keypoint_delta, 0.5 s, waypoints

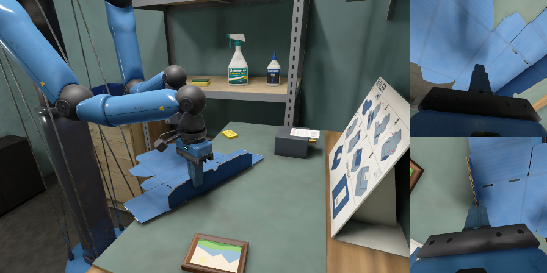R -43 374 577, 0 100 0, -65 -1 76, 2. L -89 352 776, 7 99 -15, 91 -12 -40, 0. Base. Camera 1320, -2 39 92, 100 5 0

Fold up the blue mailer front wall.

R568509524501499508497499489 L409499590523497508515501512 B500500500
